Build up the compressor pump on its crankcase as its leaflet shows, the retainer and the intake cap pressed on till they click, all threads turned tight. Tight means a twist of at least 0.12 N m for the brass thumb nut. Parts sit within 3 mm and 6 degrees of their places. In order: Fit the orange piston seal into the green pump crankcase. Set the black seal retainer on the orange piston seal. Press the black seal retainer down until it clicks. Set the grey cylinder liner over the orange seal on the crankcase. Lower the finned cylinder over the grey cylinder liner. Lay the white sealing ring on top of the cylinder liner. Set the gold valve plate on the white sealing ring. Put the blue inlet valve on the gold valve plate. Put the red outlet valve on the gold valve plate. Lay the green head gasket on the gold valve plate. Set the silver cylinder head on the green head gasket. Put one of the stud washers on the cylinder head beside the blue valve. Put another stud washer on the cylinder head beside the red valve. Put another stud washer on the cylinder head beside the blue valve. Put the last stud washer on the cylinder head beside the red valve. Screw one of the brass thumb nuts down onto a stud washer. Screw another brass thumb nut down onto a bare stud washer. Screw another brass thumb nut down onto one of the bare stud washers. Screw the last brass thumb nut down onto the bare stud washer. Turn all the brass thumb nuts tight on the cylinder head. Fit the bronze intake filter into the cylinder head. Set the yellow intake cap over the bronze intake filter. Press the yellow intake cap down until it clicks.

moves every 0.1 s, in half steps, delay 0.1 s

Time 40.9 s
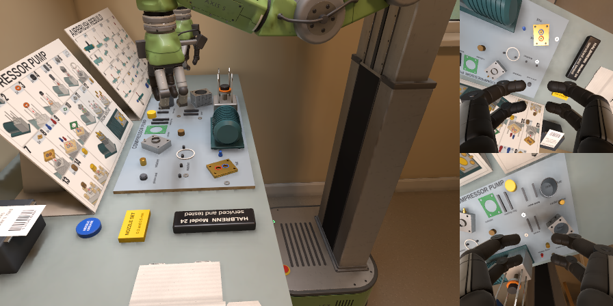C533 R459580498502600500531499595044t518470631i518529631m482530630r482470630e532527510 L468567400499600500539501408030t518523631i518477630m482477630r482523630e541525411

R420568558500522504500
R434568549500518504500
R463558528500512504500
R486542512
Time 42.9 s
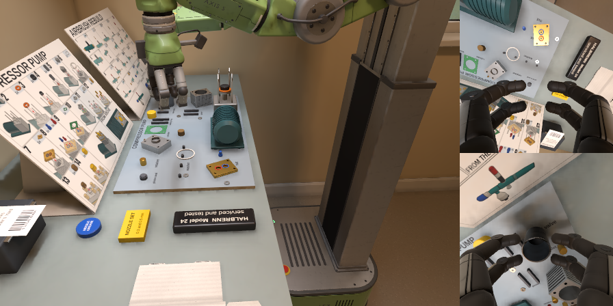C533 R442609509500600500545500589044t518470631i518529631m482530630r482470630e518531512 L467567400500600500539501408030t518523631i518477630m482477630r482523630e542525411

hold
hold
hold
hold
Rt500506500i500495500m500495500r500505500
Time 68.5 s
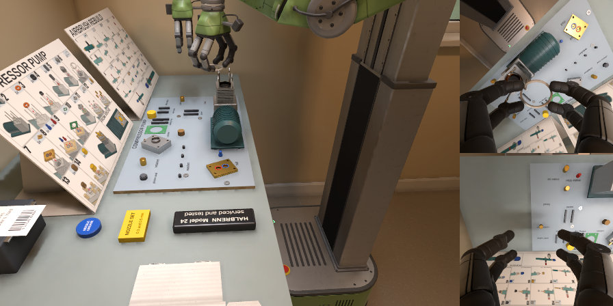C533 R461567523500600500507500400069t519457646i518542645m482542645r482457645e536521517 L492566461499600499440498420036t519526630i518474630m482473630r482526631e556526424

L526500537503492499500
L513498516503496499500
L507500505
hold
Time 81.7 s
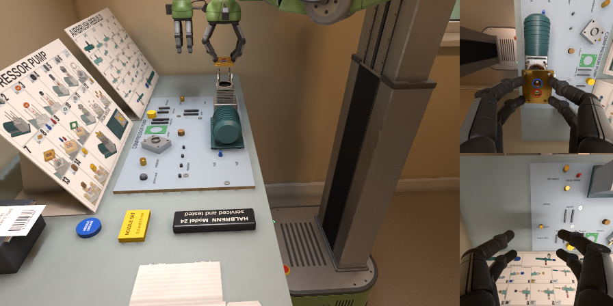C533 R461567523500600500507500400069t519457646i518542645m482542645r482457645e536521517 L496561472500600500400500495036t518526646i518474646m482474646r482529646e555519426

hold
L503500499
hold
L502502494
L505508489502498501500
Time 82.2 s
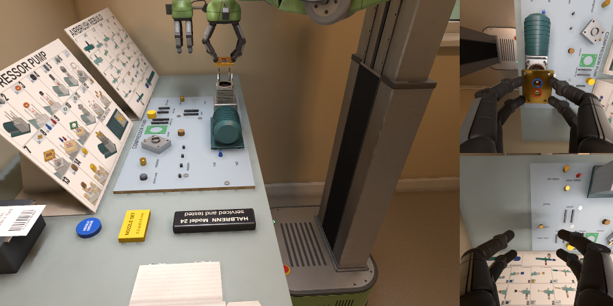C533 R461567523500600500507500400069t519457646i518542645m482542645r482457645e536521517 L496561472500600500400500495036t518526646i518474646m482474646r482529646e555519426

L505518487
L505526489
L503526493
L503520497
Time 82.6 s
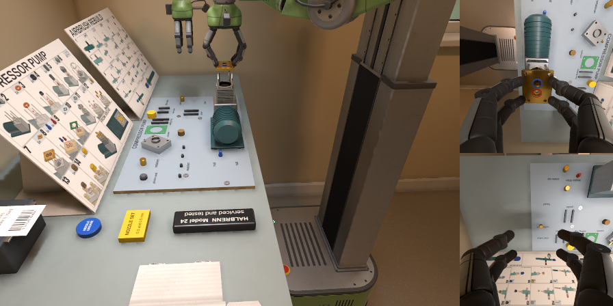C533 R461567523500600500507500400069t519457646i518542645m482542645r482457645e536521517 L497565469500600501400500494036t518526646i518474646m482474646r482529646e557523425

L502512501
hold
hold
hold
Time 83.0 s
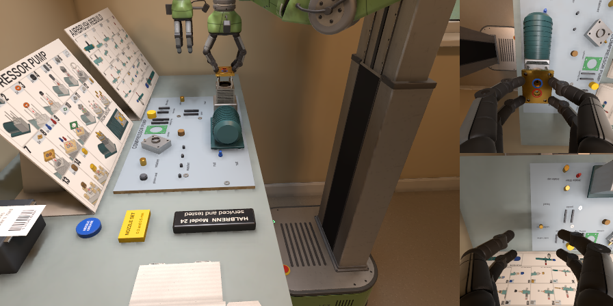C533 R461567523500600500507500400069t519457646i518542645m482542645r482457645e536521517 L496568469500600501400500494036t518526646i518474646m482474646r482529646e557523425

L503508499
L503518499
L503532499
L501538498
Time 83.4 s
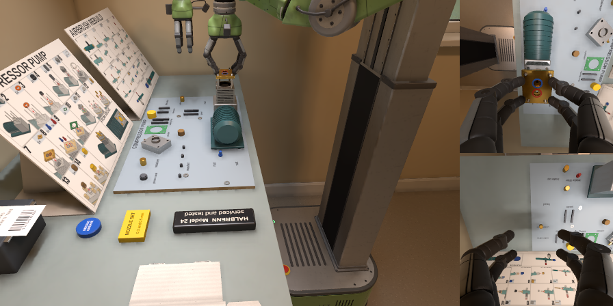C533 R461567523500600500507500400069t519457646i518542645m482542645r482457645e536521517 L496570469499600501400499494036t518526646i518473646m482473646r482528646e557525424

L503544499
R497502501 L503550499
R495504502498500499500
R492504503 L501550498
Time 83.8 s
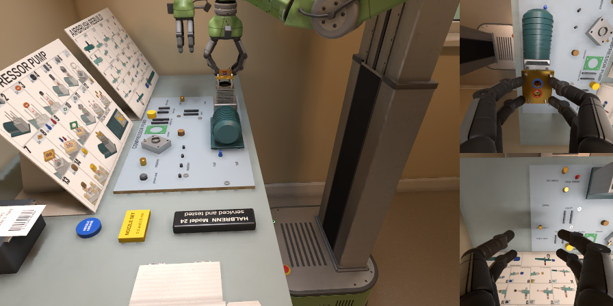C533 R462566522499600500507500400069t519457646i518542645m482542645r482457645e536521517 L497570469498600503400498494037t518526645i518473644m482474645r482529646e557526424

hold
hold
L503536499
L503522499
L503502499
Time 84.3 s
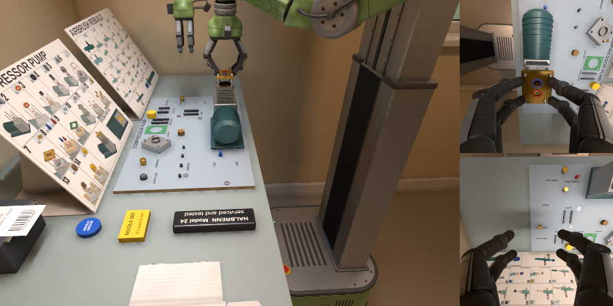C533 R462567523500600500507500400069t519457646i518542645m482542645r482457645e536521517 L496570469499600502400499494037t518526645i518473644m482473645r482529646e557526424

L503482499
L502462501
L503448503
L504456510503500503500
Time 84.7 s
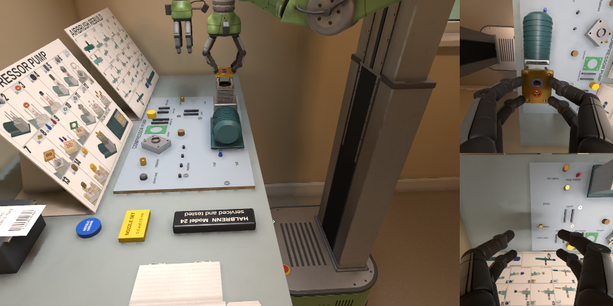C533 R460567523500600500507500400069t519457646i518542645m482542645r482457645e536521517 L496566470500600501400500494036t518526645i518473646m482473646r482528646e557522425

L505474515
L502488510
hold
hold
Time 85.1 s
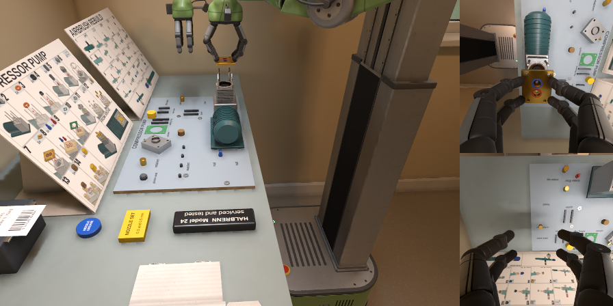C533 R461567523500600500507500400069t519457646i518542645m482542645r482457645e536521517 L497561472498600502400499494036t518526645i518473646m482473646r482528646e556521426

hold
hold
hold
hold
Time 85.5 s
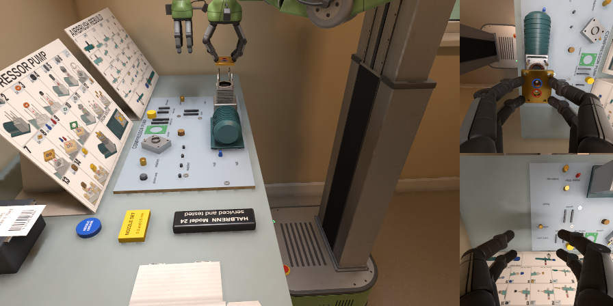C533 R461567523500600500507500400069t519457646i518542645m482542645r482457645e536521517 L496561472499600502400499494036t518526645i518473646m482473646r482528646e556521426

hold
hold
L501506492
L502514486501500498500
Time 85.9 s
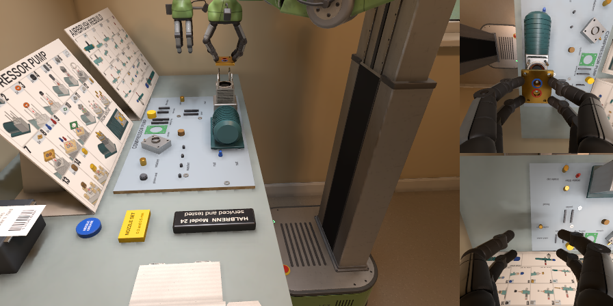C533 R461567523500600500507500400069t519457646i518542645m482542645r482457645e536521517 L496561471499600502400499494036t518526645i518473646m482473646r482528646e556521425

L502522484
L502526490
L502524494
L501518498
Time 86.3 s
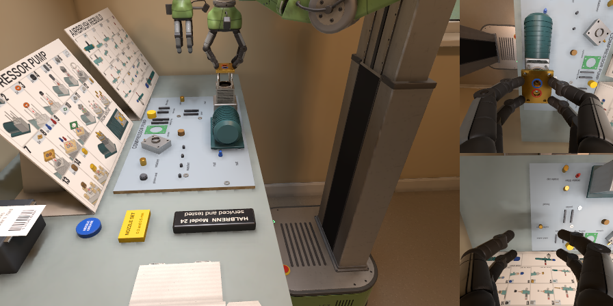C533 R461567523500600500507500400069t519457646i518542645m482542645r482457645e536521517 L496566469500600503400500494036t518526645i518473646m482473646r482528646e557524424

hold
L503502499
hold
hold
L503508499
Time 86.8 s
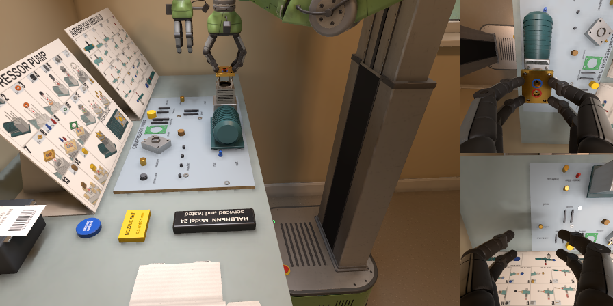C533 R461567523500600500507500400069t519457646i518542645m482542645r482457645e536521517 L496568469500600503400500494036t518526645i518473646m482473646r482528646e558524424

L503518499
L503532499
L502538501
L503532499
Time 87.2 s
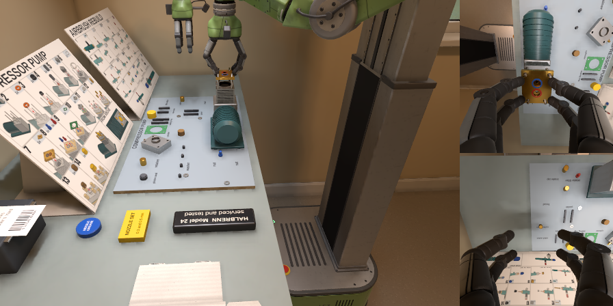C533 R461567523500600500507500400069t519457646i518542645m482542645r482457645e536521517 L496573469500600502400500494036t518526645i518473646m482473646r482528646e558527424

L503520499
hold
L503502499
hold
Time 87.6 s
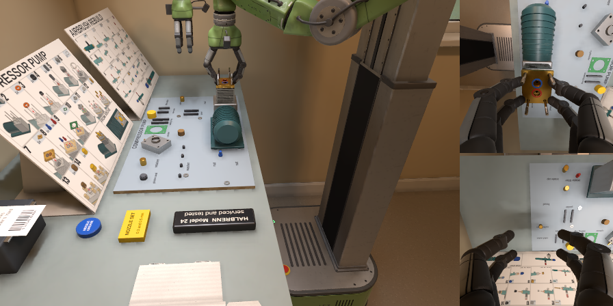C533 R461567523500600500507500400069t519457646i518542645m482542645r482457645e536521517 L496576469500600503400500494036t518526645i518473646m482473646r482528646e558529424

hold
Lt500486496i500522493m500523492r500476492
L503498499t500494499i500512498m500512497r500487497
Lt500504501i500499501m500499500r500500499
Lt500507501i500494501m500494500r500505500
Lt500508501i500492501m500492500r500505500
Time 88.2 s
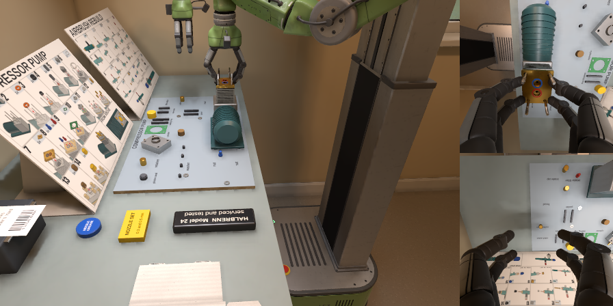C533 R461567523500600500507500400069t519457646i518542645m482542645r482457645e536521517 L496576469500600503400500494037t518527646i518473646m482473646r482529646e558529424

Li500492500m500494500
L501498498t500502500i500497500
L501492498
L503482499i500501500
